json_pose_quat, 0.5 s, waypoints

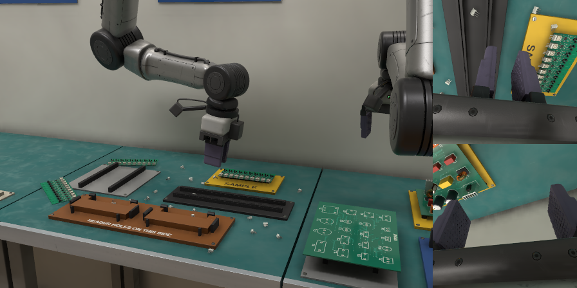R 214 -238 953, 13 -4 -99, 26 97 0, 94. L 138 121 885, 3 15 -99, 100 -6 3, 21. Base. Camera -724 -172 1186, 91 31 -28, 32 -95 0
{"right": {"position": [0.214, -0.238, 0.953], "rotation": [0.065, 0.131, 0.989, -0.010], "gripper": 0.094}, "left": {"position": [0.138, 0.121, 0.885], "rotation": [0.041, -0.726, -0.684, -0.063], "gripper": 0.021}, "base": [0.000, 0.000, 0.000]}

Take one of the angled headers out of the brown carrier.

{"right": {"position": [0.215, -0.239, 0.953], "rotation": [0.065, 0.130, 0.989, -0.009]}, "left": {"position": [0.067, 0.115, 0.861], "rotation": [0.004, -0.956, -0.292, -0.035], "gripper": 0.015}}
